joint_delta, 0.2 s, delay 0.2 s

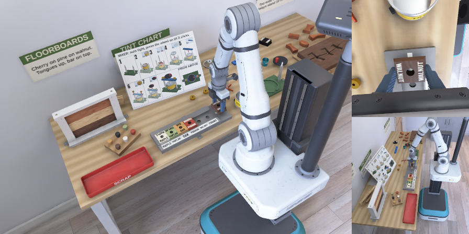R joints 101 20 137 1 24 78, -7 -345 60, 1 0 -100, 0 100 0, 57. Torso joints 523. Base. Camera 580 512 1119, -26 -63 -73, -87 48 -10

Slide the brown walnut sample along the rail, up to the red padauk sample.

R493531505502464505490 B500500500
